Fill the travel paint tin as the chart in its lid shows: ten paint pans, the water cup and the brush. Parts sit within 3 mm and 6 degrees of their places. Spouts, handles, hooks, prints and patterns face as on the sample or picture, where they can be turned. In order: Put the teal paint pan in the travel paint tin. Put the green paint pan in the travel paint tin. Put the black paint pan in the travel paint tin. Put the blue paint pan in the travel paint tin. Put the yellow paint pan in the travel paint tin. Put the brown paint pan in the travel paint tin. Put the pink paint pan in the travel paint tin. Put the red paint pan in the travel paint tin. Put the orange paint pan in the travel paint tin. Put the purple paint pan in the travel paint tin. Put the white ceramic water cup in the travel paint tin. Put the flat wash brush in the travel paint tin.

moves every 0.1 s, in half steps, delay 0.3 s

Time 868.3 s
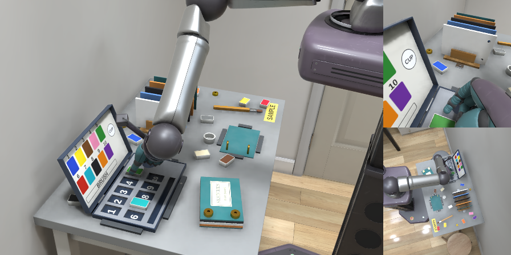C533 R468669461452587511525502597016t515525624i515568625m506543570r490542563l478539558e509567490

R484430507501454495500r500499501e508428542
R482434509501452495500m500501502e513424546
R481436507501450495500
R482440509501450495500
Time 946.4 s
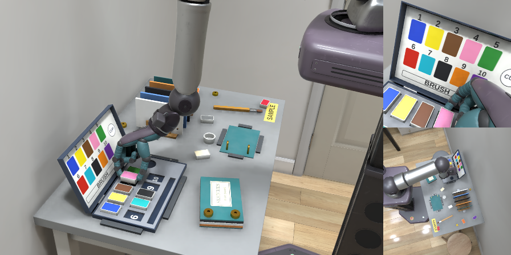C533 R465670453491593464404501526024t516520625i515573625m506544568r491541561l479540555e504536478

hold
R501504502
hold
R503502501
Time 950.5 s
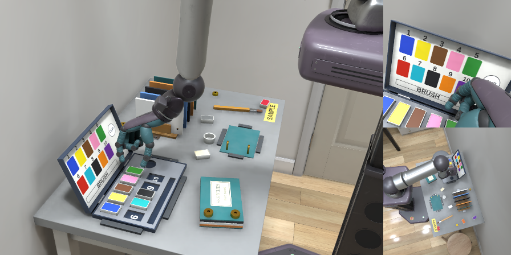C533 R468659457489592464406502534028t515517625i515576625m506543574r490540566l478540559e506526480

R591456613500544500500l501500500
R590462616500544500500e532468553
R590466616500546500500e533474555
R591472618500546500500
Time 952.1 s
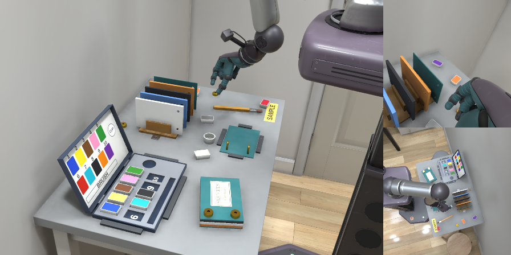C533 R524643529462592490478501597028t515517625i515576625m506543574r490540566l479539560e530513520

R622540579501550509500
R621544574503550510500
R618552569503548510500
R610560563503546510500
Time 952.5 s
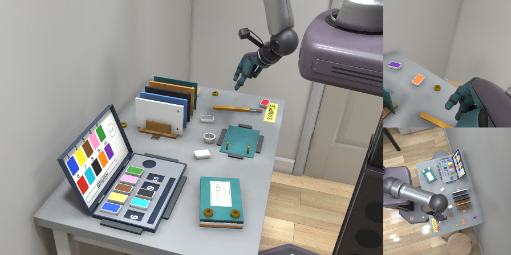C533 R542647545457590502505501600028t515517625i515576625m506543574r490540566l479539560e540520532

R591566551504538507500
R568568536503528505500
R545562520501518502500
R524554509
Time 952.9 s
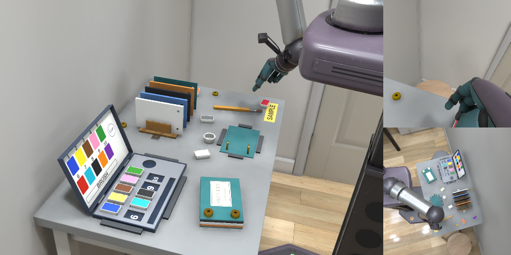C533 R560655557455588515531500595028t515517625i515576625m506543574r490540566l479539560e552530542

R511536503500504500500
hold
hold
hold
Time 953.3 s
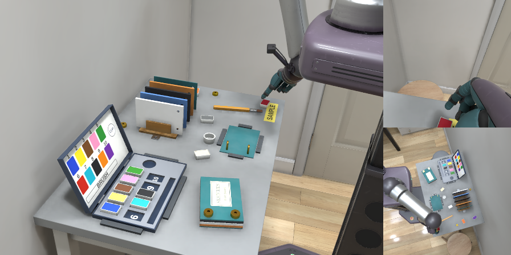C533 R569665562455587521543500590028t515517625i515576625m506543574r490540566l479539560e559541546

hold
hold
hold
R500498496
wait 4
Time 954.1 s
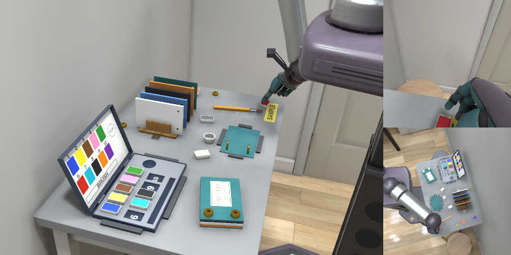C533 R570668563455587521544500590028t515517625i515576625m506543574r490540566l479539560e559544546

R501512497t500496500i500504500
R501526497
R501534497
R500534500503500501500
R502524499
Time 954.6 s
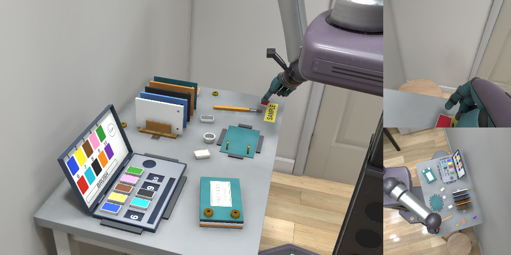C533 R570668562455587521544500590029t515517625i515577625m506543574r490540566l479539560e559544546

hold
R501504497500500500500
hold
hold
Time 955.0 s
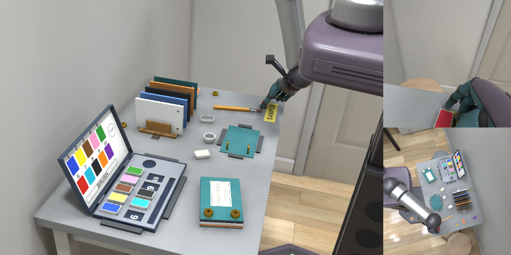C533 R569673562455586522544500590033t515514624i515580625m506543574r490540566l479539560e559550546

hold
R502498499t500506500i500495500
hold
Rt500506500i500495500
Rt500505500i500495500
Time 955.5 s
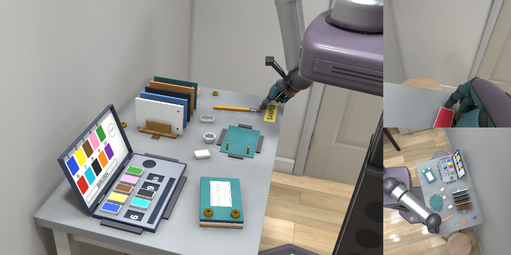C533 R569674562455587522544500590033t515514624i515580625m506543574r490540566l479539560e559550546

Rt500504500i500495500
Rt500501500i500498500
Rt501504499i501496499m500500498r500501498l500500498
Rm500500497r500500497
R501492497t501506499i501495499m500500497l500500497
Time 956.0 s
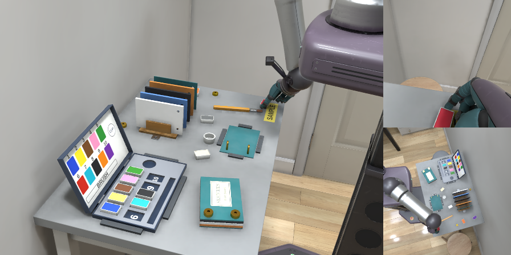C533 R570674562455587522544500590024t515520625i515574626m506543574r490540566l479539560e560550546

R499478498t500505499m500500497r500500497e489480497
R492464495500498500500m500500497l501501498
R481454488499494498500r500501498
R460450472499486494500
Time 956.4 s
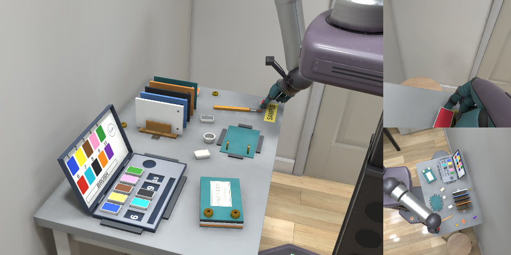C533 R570674562455587522544500590024t515520624i515574625m507543571r490540564l478539557e560550546

R434446456498476492500
R413448440497468490500
R400454429497464490500
R398460423496462489500
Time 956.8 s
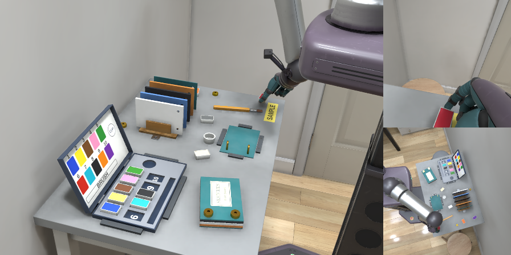C533 R566667560456587520540500592023t515520624i515574625m507544569r490541562l479540555e556544545

R397466421498462489500
R398470414498460489500
R396472408499458491500
R397474401500456493500
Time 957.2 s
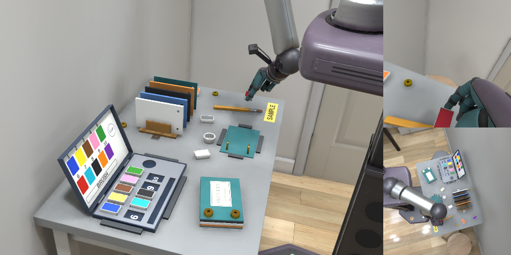C533 R550660549458590509521500598023t515520624i515574625m507543569r490541561l479540555e545535538

R402478393499456494500
R406482389500456496500
R412484383499456498500e434484421
R417486380500456500500e438490420
